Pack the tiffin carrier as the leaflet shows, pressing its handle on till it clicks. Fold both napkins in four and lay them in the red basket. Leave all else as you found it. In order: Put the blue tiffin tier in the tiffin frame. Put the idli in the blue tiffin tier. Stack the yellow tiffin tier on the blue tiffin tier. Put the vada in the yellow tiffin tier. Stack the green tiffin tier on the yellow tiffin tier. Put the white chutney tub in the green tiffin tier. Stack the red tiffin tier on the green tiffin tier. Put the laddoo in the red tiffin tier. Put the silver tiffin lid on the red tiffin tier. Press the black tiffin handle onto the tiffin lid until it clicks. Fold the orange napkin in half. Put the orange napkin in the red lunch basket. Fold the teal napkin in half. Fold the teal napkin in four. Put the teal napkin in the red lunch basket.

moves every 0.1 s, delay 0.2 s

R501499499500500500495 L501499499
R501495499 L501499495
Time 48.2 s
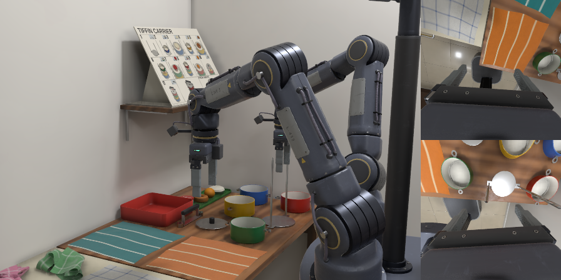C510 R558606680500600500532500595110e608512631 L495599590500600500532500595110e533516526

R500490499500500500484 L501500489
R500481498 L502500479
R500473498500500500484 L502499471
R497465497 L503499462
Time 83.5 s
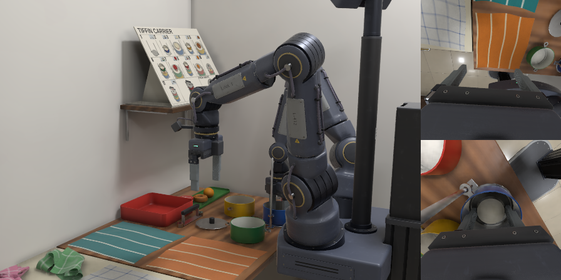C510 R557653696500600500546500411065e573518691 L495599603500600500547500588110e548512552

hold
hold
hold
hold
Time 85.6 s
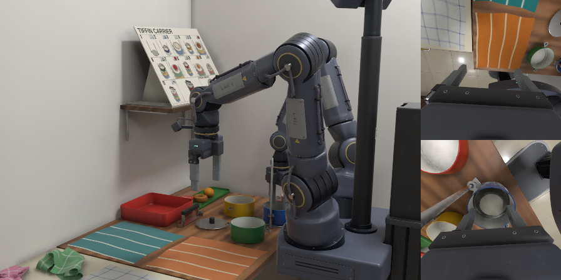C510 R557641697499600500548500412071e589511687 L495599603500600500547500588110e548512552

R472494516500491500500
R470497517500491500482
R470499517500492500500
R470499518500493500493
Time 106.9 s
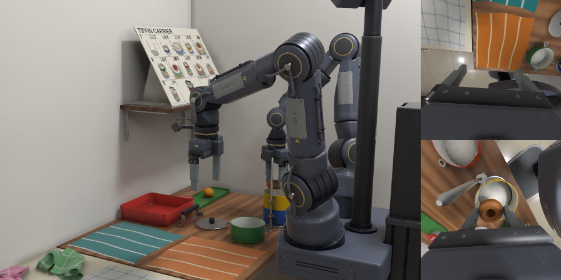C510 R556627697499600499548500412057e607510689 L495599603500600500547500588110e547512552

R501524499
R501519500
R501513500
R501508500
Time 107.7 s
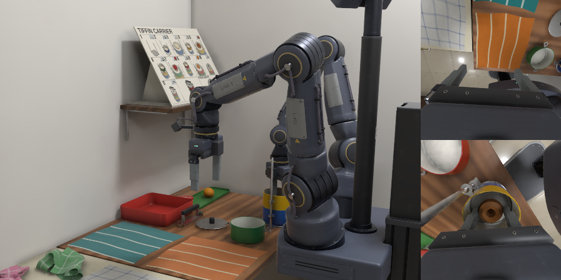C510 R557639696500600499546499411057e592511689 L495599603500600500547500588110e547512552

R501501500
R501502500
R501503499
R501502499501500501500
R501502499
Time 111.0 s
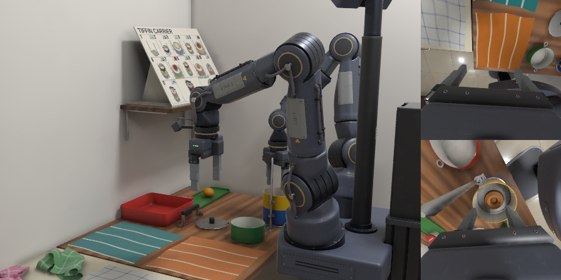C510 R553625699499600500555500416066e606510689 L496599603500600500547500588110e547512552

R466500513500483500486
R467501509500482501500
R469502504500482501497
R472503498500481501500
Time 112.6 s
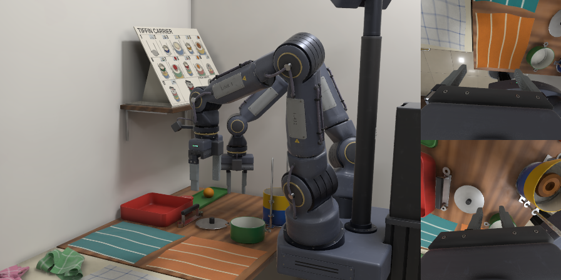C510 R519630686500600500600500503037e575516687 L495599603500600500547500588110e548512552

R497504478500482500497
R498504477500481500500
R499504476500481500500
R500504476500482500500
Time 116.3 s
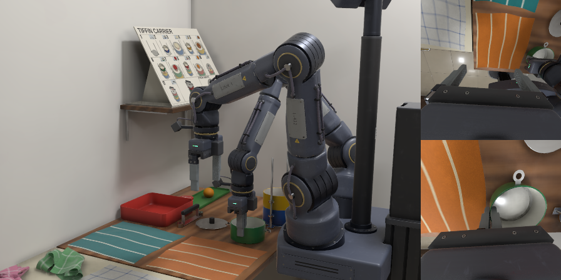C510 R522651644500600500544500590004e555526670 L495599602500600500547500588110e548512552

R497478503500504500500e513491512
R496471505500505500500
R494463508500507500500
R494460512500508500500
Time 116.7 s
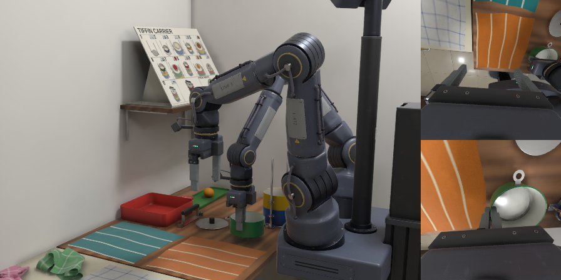C510 R521643646500600500549500587004e560522674 L495599602500600500547500588110e548512552

R494462515500511500500
R496470518501513500500
R496476519501515500500
R497478521500517500500
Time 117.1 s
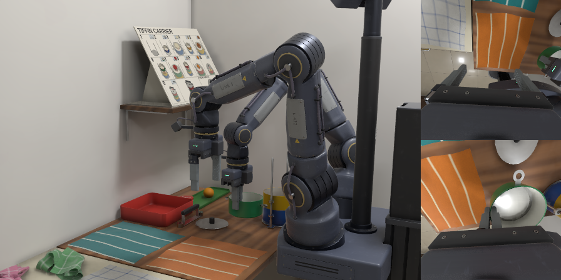C510 R518628651500600500561500579004e569517679 L495599602500600500547500588110e548512552

R497480522500517500500
R497481524500517500500
R497481525500518500500
R497481526501518500500
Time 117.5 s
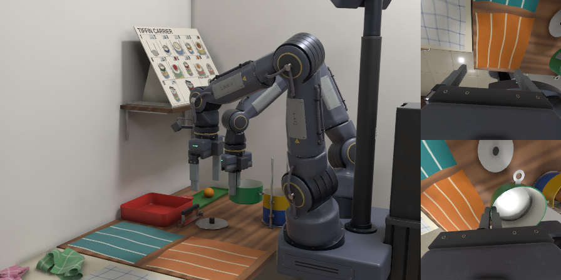C510 R517620660500600500578500562004e576515682 L495599602500600500547500588110e548512552

R497481527501518500500
R497481526500517500500
R498481526500518500500
R498481526500518500500
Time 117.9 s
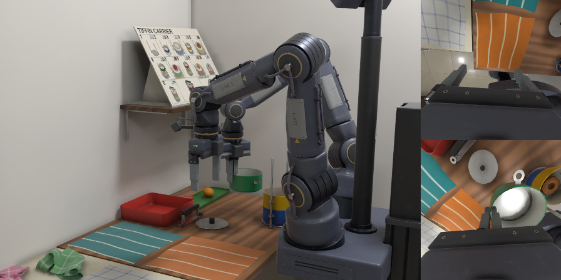C510 R515613671500600500591500541004e581513685 L495599602500600500547500588110e548512552

R499483526501517500500
R500483526501517500500
R503484527500518500500
R505486526500518500500
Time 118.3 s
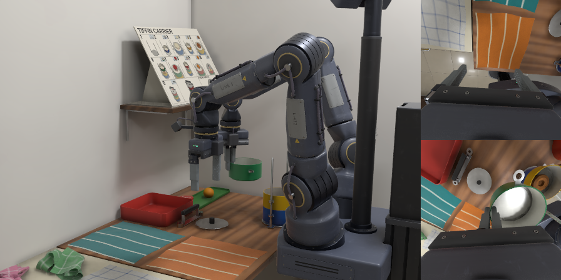C510 R514605682500600500599500516004e585513686 L495599603500600500547500588110e548512552

R508487528500518500500
R510489529500517500500
R513491530500517500500
R516492530501518500500
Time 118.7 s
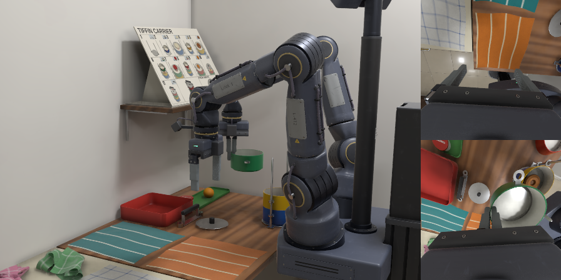C510 R516600693500600500600500491004e589512689 L495599603500600500547500588110e548512552

R518493527501518499500
R520494526500517499500
R522496521500516500500
R526497514500515500500
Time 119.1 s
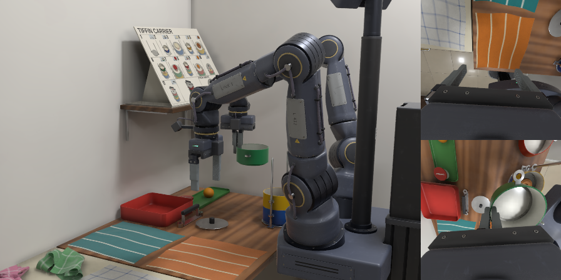C510 R523598705500600500594500466004e595511690 L495599603500600500547500588110e548512552

R534497503500510500500
R539498493
R536499487
R529500485
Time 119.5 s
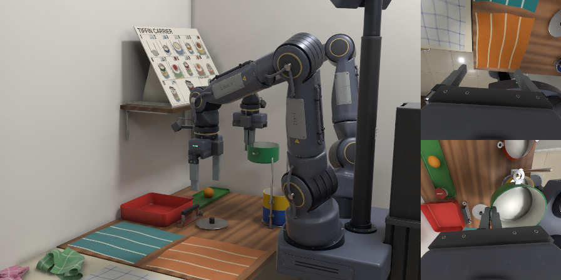C510 R536597707500600500588500453004e608510691 L495599603500600500547500588110e548512552

R521500488
R513500492
R507499496
R503499498
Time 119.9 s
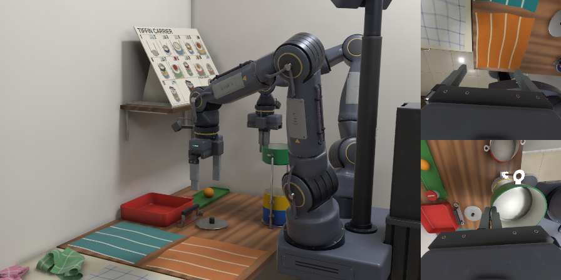C510 R545597703500600500588500453004e618511692 L495599603500600500547500588110e547512552

hold
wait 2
R501500500
R501502500
R501504499
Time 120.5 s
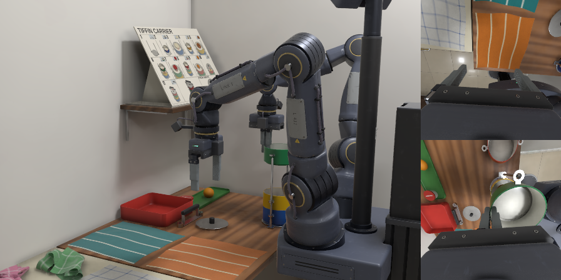C510 R546597702500600500588500453004e618511692 L495599603500600500547500588110e548512552

R501504499
R501504499
R501504500
R501504499
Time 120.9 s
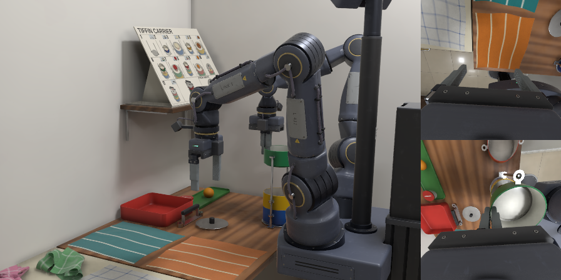C510 R546599702500600500588500453004e617511692 L495599603500600500547500588110e548512552

R501504499
R501505499
R502505500
R502504500
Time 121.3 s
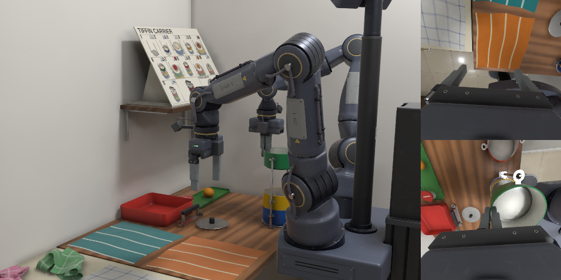C510 R546602702500600500588500453004e616511692 L495599603500600500547500588110e548512552

R501502500
hold
hold
R501499499
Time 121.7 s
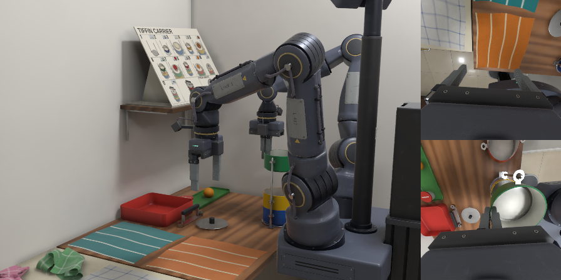C510 R546603702500600500588500453004e616511692 L495599603500600500547500588110e548512552

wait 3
R501501500
R501504500
R501508499
R501512499
R502515500
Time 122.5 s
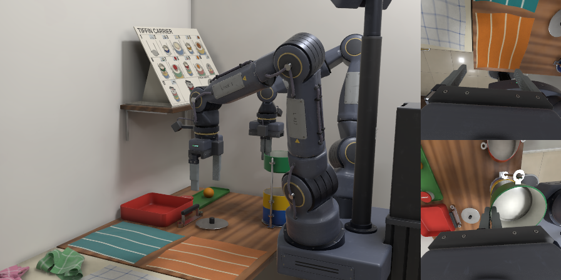C510 R546605702500600500588500453004e615511692 L495599603500600500547500588110e548512552

R502517500
R501517499
R501517499
R501517500
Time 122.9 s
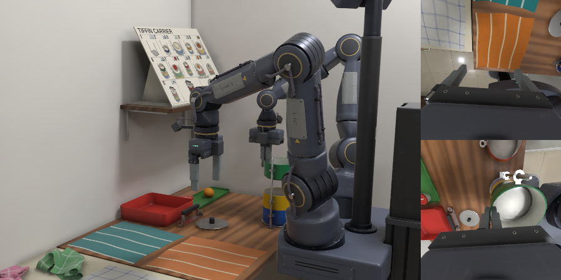C510 R546612702500600500588500453004e610511692 L495599603500600500547500588110e548512552

R501518500
R501515499
R501512499
R502508499
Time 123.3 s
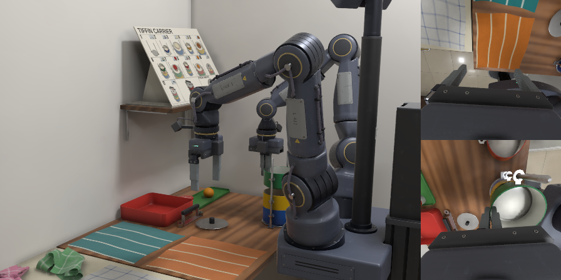C510 R546619702500600500588500453004e605511692 L495599603500600500547500588110e548512552

R501505500
R501502500
hold
hold
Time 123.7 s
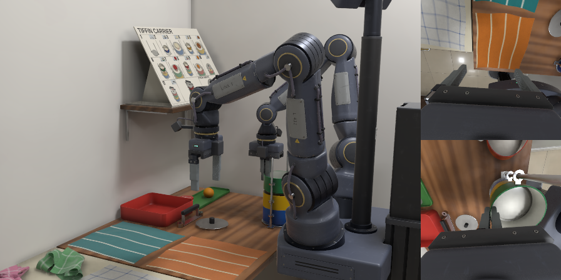C510 R546622702500600500588500453004e603511692 L495599603500600500547500588110e548512552

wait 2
R501500499
R501501499
R501502500
R501502500
R501503500
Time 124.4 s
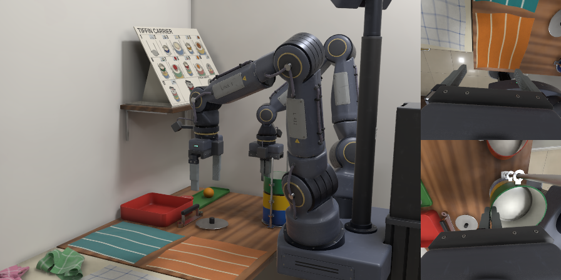C510 R546623702500600500588500453004e602511692 L495599603500600500547500588110e548512552

R501503499
R501502499
R501502499500501500500
R501502500
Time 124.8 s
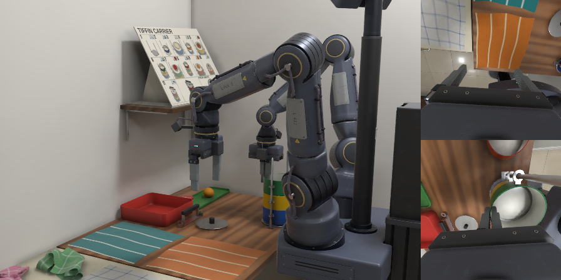C510 R546624702500600500588500453004e601511692 L495599603500600500547500588110e548512552

R501503500
R501499499
hold
R501499500
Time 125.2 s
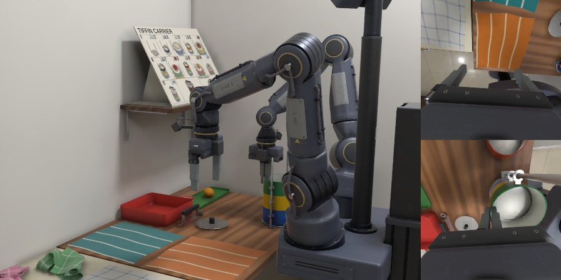C510 R546625702500600500588500453004e600511692 L495599603500600500547500588110e548512552

hold
hold
hold
R501499499500500500519
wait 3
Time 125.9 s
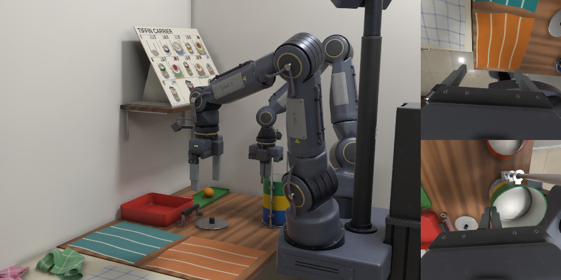C510 R546625702500600500588500452004e601511692 L495599603500600500547500588110e548512552

R501500500
hold
hold
hold
R501495500
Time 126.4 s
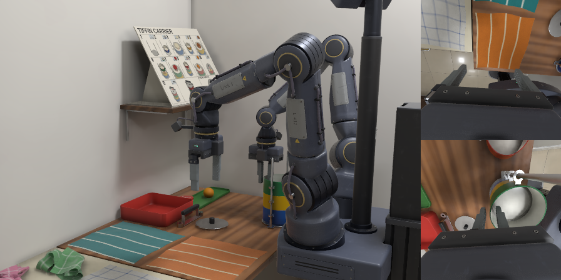C510 R546625702500600500588500453023e600511692 L495599603500600500547500588110e548512552

R501489500
R500481500
R499477501500500500504
R490478506500502500500
R480483511500504500511
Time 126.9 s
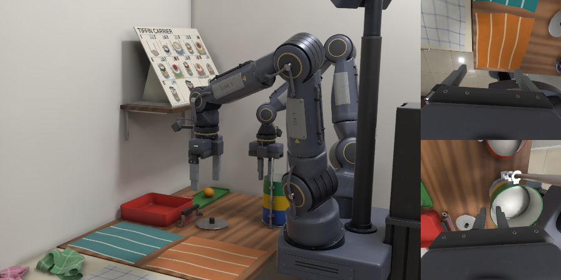C510 R546620702500600500588500453023e606511692 L495599603500600500547500588110e548512552

R471491515500506500500
R466498517500508500507
R466506518500508500500
R467511518500508500505
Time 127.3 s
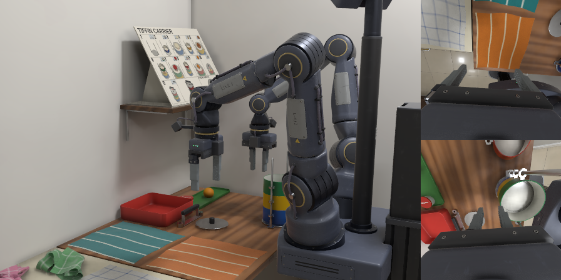C510 R536614707500600500585500447040e597511692 L495599603500600500547500588110e548512552

R469516517501507500500
R470519516501507501504
R472523515500507501500
R473525514500506501504
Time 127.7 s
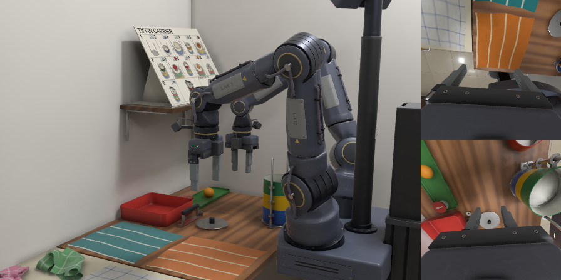C510 R522619715501600500579499438050e581516694 L495599603500600500547500588110e548512552

R474526514500506501500
R474526514500506500504
R474525514500506500500
R472524515501506501503
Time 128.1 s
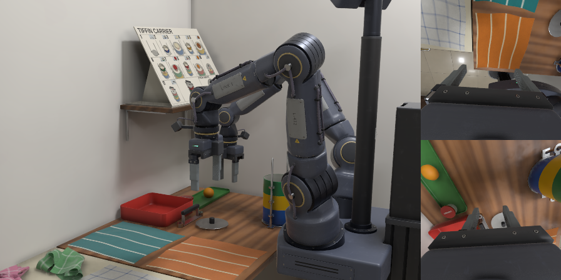C510 R511630721500600500572500431058e566524697 L495599603500600500547500588110e548512551

R470520516501506501500
R469517517500505501500
R468514518500504501500
R467511518500504501504
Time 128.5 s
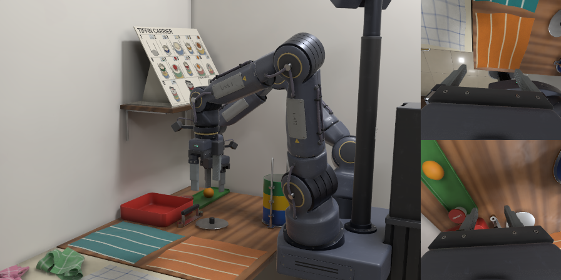C510 R499639727500600500566500425061e554536699 L495599603500600500547500588110e548512551

R466508519500504500500
R466506519500504500500
R469509518501503500500
R474513514501503501500
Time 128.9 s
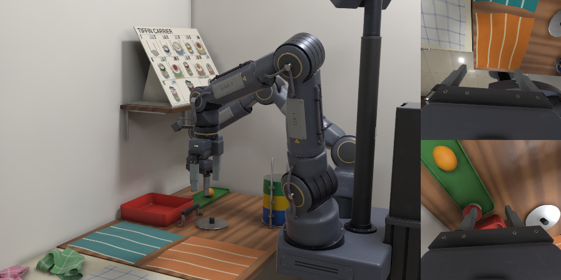C510 R485644735501600499562499421065e544550703 L495599603500600500547500588110e548512551

R485517508
R494518504
R500515501
R501510500
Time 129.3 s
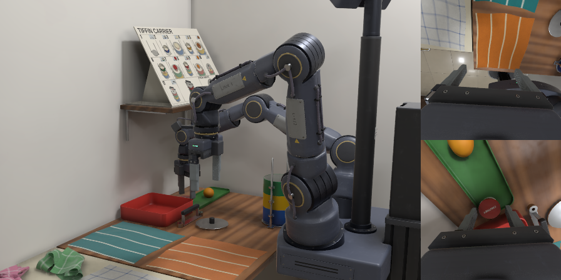C510 R476650740500600500559500419065e539562705 L495599603500600500547500588110e548512551

R501505499
hold
hold
R501499500500500500497
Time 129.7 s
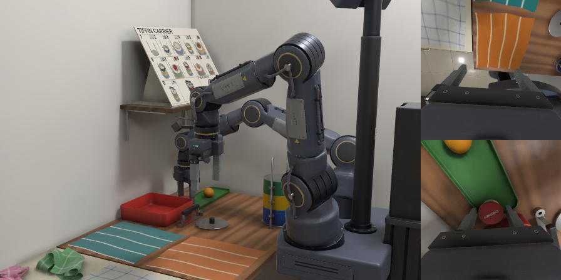C510 R476654740500600500559500419065e539563705 L495599603500600500547500588110e548512551

hold
hold
hold
R501499500500500500497
hold
